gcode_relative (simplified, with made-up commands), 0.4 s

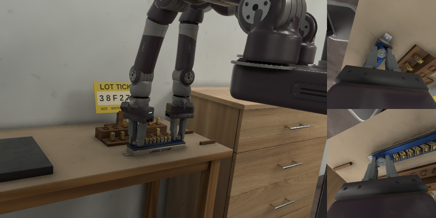R 397 -120 827, -1 -1 -100, 55 83 -1, 25. L 468 41 827, 0 -1 -100, 100 -7 0, 25. Base. Camera -80 825 1147, 49 -85 -21, -85 -52 10

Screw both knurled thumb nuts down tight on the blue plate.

T1 G91 G1 X-1.0 Y-0.3 Z0.0 A0.0 B0.1 C0.4 S0.3
T2 G91 G1 X-0.5 Y-0.3 Z0.0 A0.0 B0.2 C5.1 S0.2
